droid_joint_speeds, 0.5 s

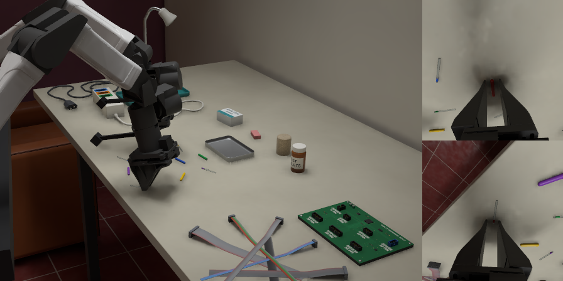R joints 25 46 87 40 102 62, 458 -109 14, 20 -13 -97, 61 80 2, 18. L joints 23 56 68 47 91 -3, 498 122 13, 16 -4 -99, 44 90 3, 21. Camera 225 -1355 680, 28 87 -40, 95 -30 1

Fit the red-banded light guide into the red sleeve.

[-0.01, 0.00, 0.00, 0.04, 0.00, 0.00, 1.00, 0.00, 0.00, 0.00, 0.00, -0.02, 0.01, 1.00]
